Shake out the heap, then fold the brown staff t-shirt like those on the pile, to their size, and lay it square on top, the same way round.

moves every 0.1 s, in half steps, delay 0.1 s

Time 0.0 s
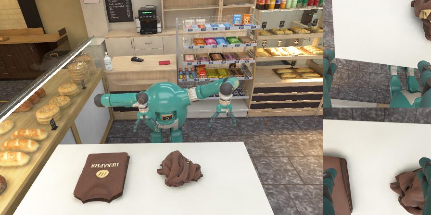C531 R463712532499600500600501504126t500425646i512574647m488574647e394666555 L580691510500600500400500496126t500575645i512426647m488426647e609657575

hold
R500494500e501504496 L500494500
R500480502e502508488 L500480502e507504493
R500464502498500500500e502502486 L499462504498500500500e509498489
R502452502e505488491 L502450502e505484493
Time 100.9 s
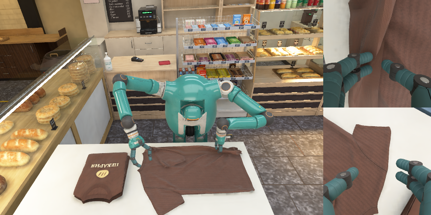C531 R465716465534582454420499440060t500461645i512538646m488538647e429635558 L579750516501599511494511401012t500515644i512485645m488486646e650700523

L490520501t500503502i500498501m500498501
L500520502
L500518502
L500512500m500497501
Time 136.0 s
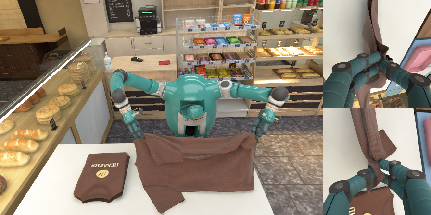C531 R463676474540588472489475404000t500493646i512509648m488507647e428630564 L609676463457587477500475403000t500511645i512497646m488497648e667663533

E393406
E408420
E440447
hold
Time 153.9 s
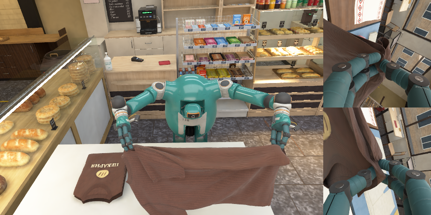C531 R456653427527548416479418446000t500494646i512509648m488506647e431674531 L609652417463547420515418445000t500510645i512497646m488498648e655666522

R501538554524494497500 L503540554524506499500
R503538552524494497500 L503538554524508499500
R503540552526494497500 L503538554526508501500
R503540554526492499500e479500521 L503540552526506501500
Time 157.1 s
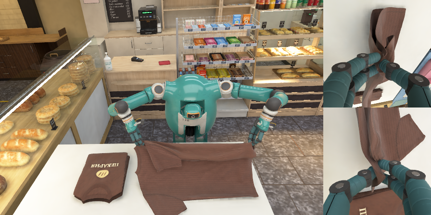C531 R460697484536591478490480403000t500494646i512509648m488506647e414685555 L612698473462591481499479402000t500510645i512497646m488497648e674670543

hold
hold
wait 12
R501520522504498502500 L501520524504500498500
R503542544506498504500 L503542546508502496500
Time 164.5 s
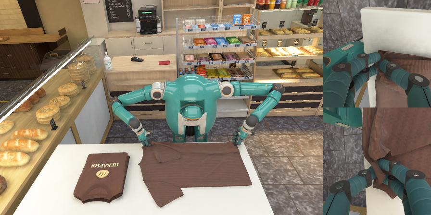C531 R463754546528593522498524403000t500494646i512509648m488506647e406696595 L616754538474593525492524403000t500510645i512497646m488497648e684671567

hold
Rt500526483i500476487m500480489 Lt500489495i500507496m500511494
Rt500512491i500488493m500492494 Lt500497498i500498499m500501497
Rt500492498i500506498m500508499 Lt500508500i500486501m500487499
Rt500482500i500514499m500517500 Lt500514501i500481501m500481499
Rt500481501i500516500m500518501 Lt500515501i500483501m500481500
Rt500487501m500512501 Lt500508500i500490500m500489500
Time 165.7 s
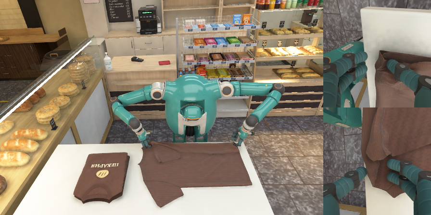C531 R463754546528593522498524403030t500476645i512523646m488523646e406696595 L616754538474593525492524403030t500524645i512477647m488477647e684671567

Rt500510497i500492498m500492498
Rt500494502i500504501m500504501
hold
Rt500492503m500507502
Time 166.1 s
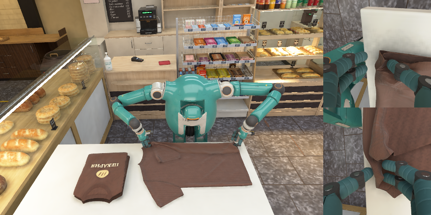C531 R463754546528593522498524403020t500481644i512518645m488518645e406696595 L616754538474593525492524403030t500524645i512477647m488477647e684671567

Ri500503501m500503501
hold
hold
R492482498t500495500i500505500m500505500 L506482498t500505500i500495500m500495500
R486462497 L512464493
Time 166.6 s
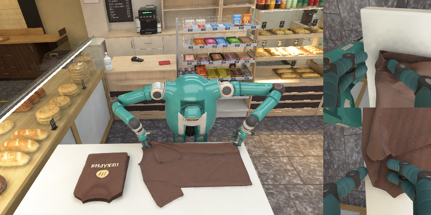C531 R463754546528593522498524403030t500476646i512523647m488523646e406695595 L616754538474593525492524403030t500524645i512477647m488477647e684669568

R484456495e494474502 L514456493
R485458491500502498500t500497500i500503500m500503500e498482498 L511458487t500504500i500496500m500496500
R502468460498514500500t500492500i500509500m500509500 L506468464498500498500
R520476427496524502500i500508500m500508500 L498478438494500496500
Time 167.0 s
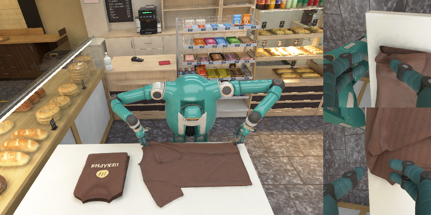C531 R460745543529593521496523403041t500470646i512528647m488528646e405691594 L618745535474593525492523403042t500530645i512471647m488471647e684664568

R529482408494528502500 L496486428494500496500
R529482406492530502500 L496486426494500494500
R529482408492532502500 L494484426492500494500
R529482410492530502500t500499500 L494484428492498496500
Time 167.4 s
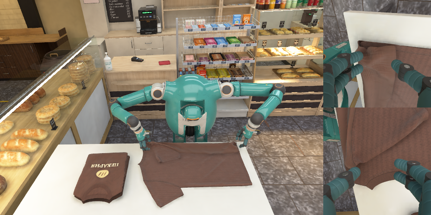C531 R466741524530595511474519405054t500464646i512535647m488535646e408696577 L617741520477595520492519402044t500531645i512470647m488470647e682673559

R529482408492530504500 L496486426492498496500
R529482408492530504500 L496486426492500494500
R529482410492530502500 L494486428492500494500
R529482410492530502500 L494484428492500494500
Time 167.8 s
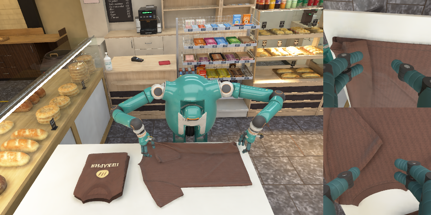C531 R472737504528596499453513413055t500463646i512535647m488535646e415700561 L616738503481597514493513401044t500531645i512470647m488470647e678679549

R529482410492530502500 L494484428492500494500
R529484408492530502500 L496484428492500494500
R529484408492530502500 L496486428492498494500
R531482410492530504500 L494486428492498496500
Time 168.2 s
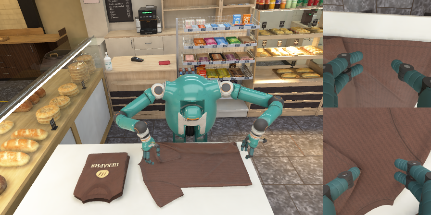C531 R478733483525596488434508425055t500463646i512535647m488535646e424700546 L615735487484598509493508401044t500531645i512470647m488470647e671682539

R531482410492530504500 L494484428492500496500
R529482410492530502500 L496484426492500494500
R529482410492530502500 L496486428494500494500
R527484416492528504500 L494486432494498494500
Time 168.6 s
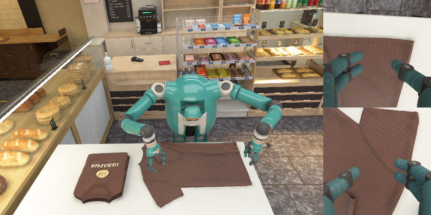C531 R485729463519596478419503442055t500463646i512535647m488535646e436698532 L614731471488599503494503400044t500531645i512470647m488470647e663683529

R517490447494518502500 L498492458494498496500
hold
hold
hold
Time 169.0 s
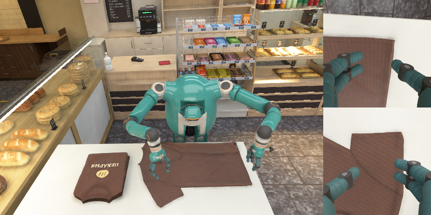C531 R488727454515595474413500451055t500463646i512535647m488535646e440696528 L614730464489599501495500400044t500531645i512470647m488470647e660683526

R500500500
hold
hold
R500500500
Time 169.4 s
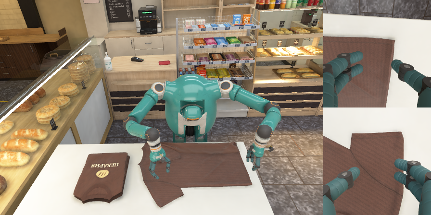C531 R487727454515595473413500451055t500463646i512535647m488535646e440696528 L614730464489599500495500400044t500531645i512470647m488470647e660683526

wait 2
R504508494500486504500t500505500i500495500m500495500 L498506496t500499500i500502500m500502500
R507514488502472508500 L498512494t500494499i500505499m500505499
R507518486503466510500t500505500i500495500m500495500 L496516494500500498500t500498500i500502500m500502500
R507518486501466510500t500504499 L498516494i500499500m500499500
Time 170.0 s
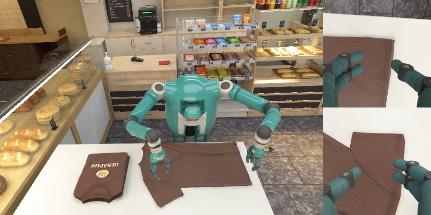C531 R488730452515596476421498439047t500467646i512532647m488532646e443696526 L613732463490599500495500400039t500529645i512473646m488472646e660684526

R507518486500466508500t500512497i500491498m500491498 L496516494500500498500t500502501m500498500
R507516486502466508500t500504499i500497499m500497499 L496516494m500499500
R509516485503466510500t500498501i500501501m500501501 L496514492
R509516485501466510500i500503501m500503501 L498514492500500498500
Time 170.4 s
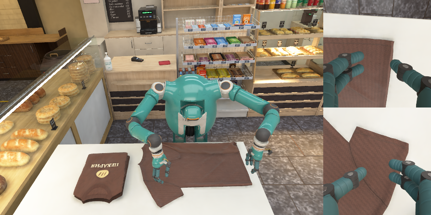C531 R490733449514597482439494421034t500475644i512526646m488526645e448694523 L612735462491600500495500400042t500530646i512471647m488471646e658685525

R507516486500466508500 L498516494
R507518486500466508500 L498516494
R507518486501466510500 L498516494500500498500
R509516487501466510500 L498516494
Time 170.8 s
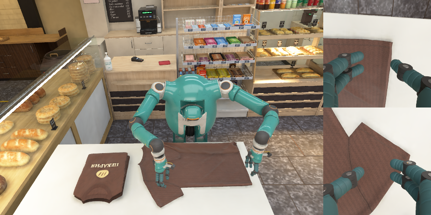C531 R492737446512598486462491408041t500470646i512529647m488529646e453693520 L612738461492600500495500400042t500530646i512471647m488471646e657687524

R507516488502466508500 L498514494500500498500
R507516486502466508500 L496514494
R507516486501468510500 L496514494
R509516485501466510500 L498516494500500498500
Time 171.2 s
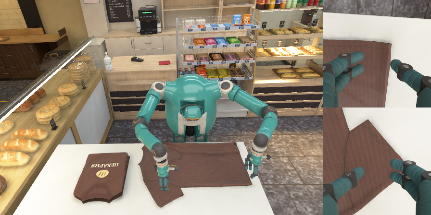C531 R493741443509599490487491401041t500470646i512529647m488529646e460691517 L611741459493600500495500400042t500530646i512471647m488471646e655688523

R507518488500466508500 L498516494
R507518486500466508500 L496514494500500498500
R507518486503466510500 L496514494
R509516485503466510500 L498516494
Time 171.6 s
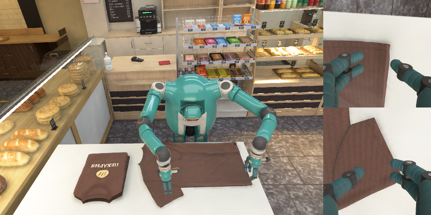C531 R495745440505600493513492401041t500470646i512529647m488529646e468689514 L610745458495600500495500400042t500530646i512471647m488471646e653689521

R509516487501466510500 L498516494500500498500
R507516488501466510500 L498516494
R507516486500466508500 L496514494
R507516488500470508500 L498514494500500498500
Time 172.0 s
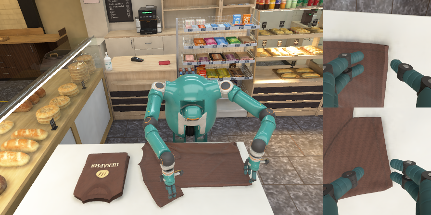C531 R496748437499600494539495408041t500470646i512529647m488529646e477687512 L610748457495600500495500400042t500530646i512471647m488471646e652691521

R506510492500480506500 L498510496
hold
hold
hold
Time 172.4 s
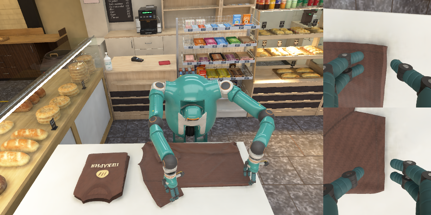C531 R497750436497600494550497413041t500470646i512529647m488529646e482687511 L609750456496600500495500400042t500530646i512471647m488471646e651691520

hold
hold
R500510502 L502508500
R498518502 L500518502
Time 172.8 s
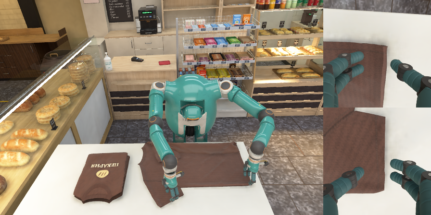C531 R497751436497600494549497413041t500470646i512529647m488529646e481687511 L609750456496600500495500400042t500530646i512471647m488471646e651692520

R498522502 L500522502
R500520500 L500520500
R500520502 L500522500
R500520502 L500520500
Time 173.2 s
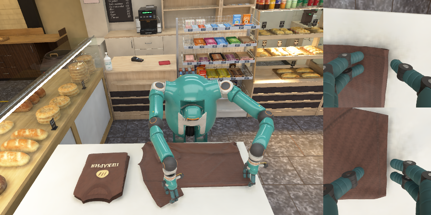C531 R497755436497600494549497413041t500470646i512529647m488529646e482689512 L609755456496600500495500400042t500530646i512471647m488471646e650694521

L500512500
R500504500
hold
hold
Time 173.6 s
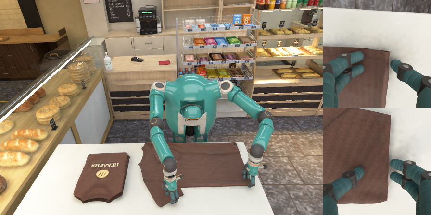C531 R497757436497600494550497413041t500471646i512529647m488529646e483690512 L609756456496600500495500400042t500530646i512471646m488471646e650694521

Rt500504500i500496500m500496500 Lt500496500i500504500m500504500
R500500500t500505500i500495500m500495500 L500502502t500495500
Rt500505500i500495500 L500502504t500495500i500504500m500505500
R498500500t500505500i500495500m500495500 L500502504t500495500i500504500m500504500
R498500502t500505500i500495500m500495500 L500502502t500495500i500504500m500504500
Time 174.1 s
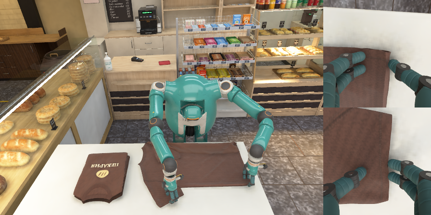C531 R497757437497600494549497413032t500475645i512524647m488524646e482690512 L609756457496600501495500400033t500525646i512475646m488475646e650694521

Rt500505500i500495500 L500502502t500495500i500504500m500504500
R500500502t500505500i500495500m500495500 L500502504t500495500i500504501m500504500
Rt500505500i500495500m500496500 L500502504t500495500i500504501m500504500
R498502502t500505500i500495500m500495500 L500502504t500495500i500504500m500504500
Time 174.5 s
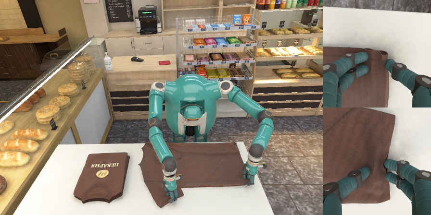C531 R497757437497600494549497413021t500481646i512518647m488519646e480691512 L609756458496600500495500400023t500519646i512479646m488479646e651694521

Rt500505500i500495500m500495500 L500504504t500495500i500505500m500504500
R498500502t500505500i500495500m500495500 L500504504t500495500i500505500m500504500
R498500502t500505500i500495500m500495500 Lt500495500m500504500
Rt500505500i500495500m500495500 L502502502t500495500i500504500m500504500
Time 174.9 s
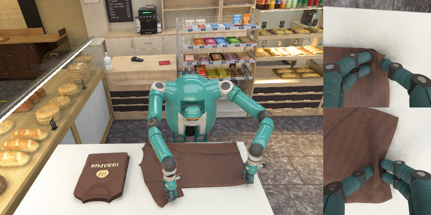C531 R496757438497600494549497413009t500487646i512512647m488513646e478691513 L609756458496600500495500400012t500513646i512484646m488484646e652694522

R500500500t500505500i500495500m500495500 L502502504t500495500i500504501m500505501
Rt500505500i500495500m500495500 Lt500494500m500505500
Rt500506500i500494500m500495500 Lt500494500i500504501m500505500
Rt500506500i500494500m500495500 Lt500494499i500505500m500506499
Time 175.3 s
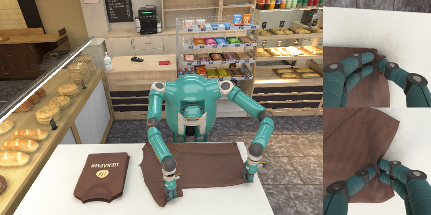C531 R496757438497600494549497413000t500491646i512508647m488508647e478692513 L609756459496600500495500400003t500508646i512488647m488488647e652694522

Rt500503499i500492499m500494500 Lt500497499i500506500m500507500
Rt500502498m500493499 Li500502499m500507499
Rt500510496i500491496m500493497 Lm500508498
Rt500522490i500484492m500487493 Lt500490496i500507498m500507497
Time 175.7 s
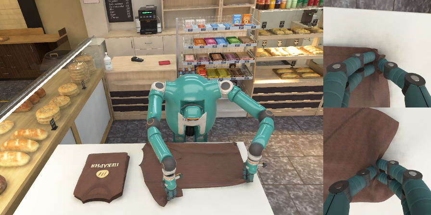C531 R496757438497600494549497413000t500491647i512506649m488504648e478691513 L610756459496600500495500400002t500509647i512489647m488491648e652694522

Rt500531482i500477487m500480488 Lt500480490i500515494m500515493
Rt500532480i500475485m500478487 Lt500471482i500523489m500522488
Lt500469480i500524488m500524487
R500494500 L500500500
R500476504 L500492500
R500460506 L500486502
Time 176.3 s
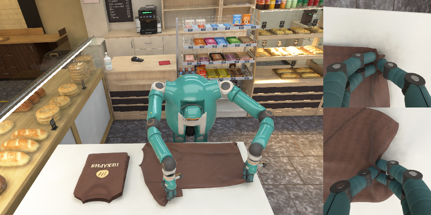C531 R496756438497600495549497413000t500494646i512506648m488504647e476691513 L609756459496600501495500400000t500507647i512490647m488491647e652694522

R500454506 L500480502
R500456508 L500482502
R500458508e482478499 L500484502
R500466506e486480499 L500486502
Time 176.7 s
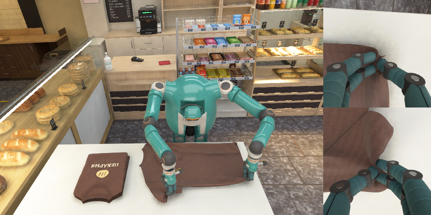C531 R496746440497600494549496413000t500494646i512506648m488504647e471688513 L610752460496600500495500400000t500507647i512490647m488491647e653692522

hold
R500498502
hold
hold
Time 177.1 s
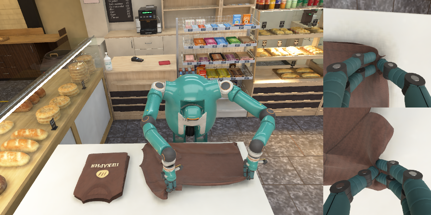C531 R496742440497600494549497413000t500494646i512506648m488504647e470686513 L610751460496600500495500400000t500507647i512490647m488491647e653692522

hold
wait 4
R503480514500502494500 L500494504496500502500
R504458528497504490500 L500486508492500502500
R502450536497504488500 L501482510492500502500
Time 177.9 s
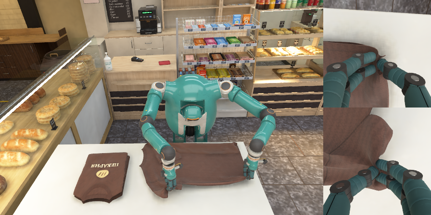C531 R497738443500600493548494413000t500494646i512506648m488504647e465686514 L610749460495600497495497400000t500507647i512490647m488491647e656691524

R504452538497504488500 L501484510492500504500
R506452534497504488500 L500484508492500504500
R506452534497504488500 L500484508494500504500
R504460540498506492500 L501486510494500502500
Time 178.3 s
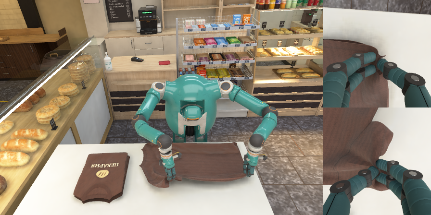C531 R498727451509599490545487411000t500494646i512506648m488504647e454686518 L610746462492599492495492400000t500507647i512490647m488491647e660690527

R503468548498508496500 L501488514492500500500
R503470550498508498500 L501490514492500500500
R503468550498508500500e467492516 L501490514492500500500
R503470550498508500500e469490516 L501490514492500500500
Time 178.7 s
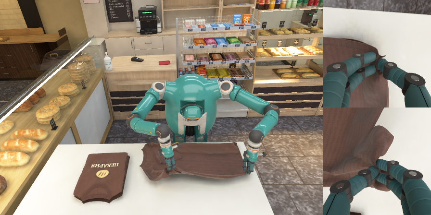C531 R499720462509599487539485409000t500494646i512506648m488504647e446686522 L610743465492599486495486401000t500508647i512490647m488491647e663689531

R505472548498508498500e469482516 L501490514492500500500
R505480552498508498500e465478520 L501490516492500500500
R503490556498506498500e467488520 L501494518492500500500
R503496558498506498500e471500520 L501496518492500500500
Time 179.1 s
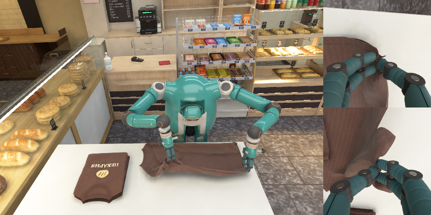C531 R499716473509598484534482408000t500494646i512506648m488504647e439683526 L610741468492598480495479402000t500508647i512490647m488491647e667687534

R503498556500508498500 L501498518492500500500
R503496556500508498500e477494519 L501494516490500501500
R503496552498506500500e475478519 L501496516492500500500
R502498532500504500500e483478513 L501498510494500500500
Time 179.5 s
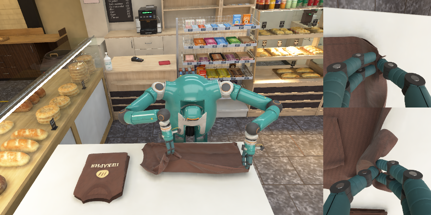C531 R500715485509598482528480406000t500494646i512506648m488504647e433681530 L610740472492596473495473404000t500508647i512490647m488491647e670686539

R501500512
R500500500
hold
hold
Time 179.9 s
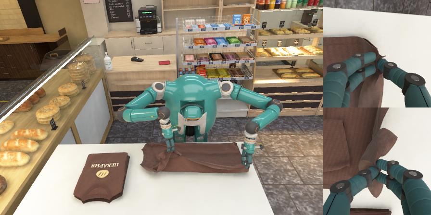C531 R500715487509598483528481406000t500494646i512506648m488504647e432680531 L610741472491596472495472404000t500508647i512490647m488491647e671686539

hold
hold
L500500500
hold
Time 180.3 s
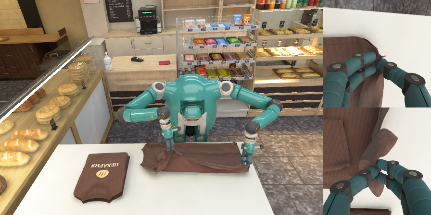C531 R500715487509598483528481406000t500494646i512506648m488504647e432680531 L610740472491596472495472404000t500508647i512490647m488491647e671686539

hold
hold
hold
hold
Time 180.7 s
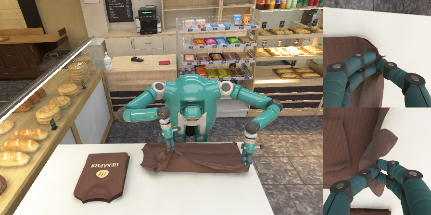C531 R500715487509598483528481406000t500494646i512506648m488504647e432680531 L610740472491596472495472404000t500508647i512491647m488491647e671686539

hold
hold
R499508520496502494500 L502502508494500500500
R496514540491502486500 L503504518488500501500
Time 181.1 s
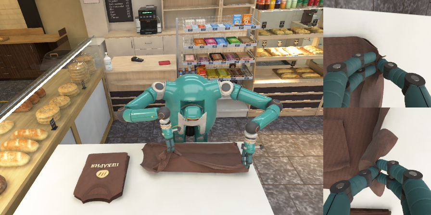C531 R500716488510598482527479406000t500494646i512506648m488504647e431681532 L611741473491595471496470405000t500508647i512491647m488491647e672686540

R495516548491502484500 L503504524486500501500
R495516548493502484500 L501504522486500501500
R495518546493502482500 L503506520486498501500
R495518544493502484500 L503506520486498501500
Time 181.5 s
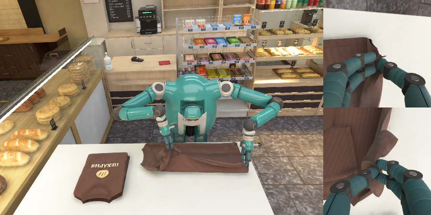C531 R499719498522594475522470407000t500494646i512506648m488504647e421684543 L611742477491592461496461408000t500508647i512491647m488492647e676685547

R497526544497502486500 L503508520488500501500
R500536542501504488500 L501510518490500501500
R502540542503504490500 L501512516490500501500
R502542542503504490500 L501514516490500501500
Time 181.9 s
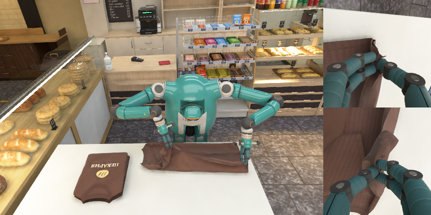C531 R499726508530592474517468407000t500494646i512506648m488504647e416688553 L612744481491588453497453412000t500508647i512491647m488492647e678685552

R500542542503504488500 L501514516490500501500
R500538538501504490500 L501512516490500501500
R501522524502502494500 L501506510
L500502504498500500500
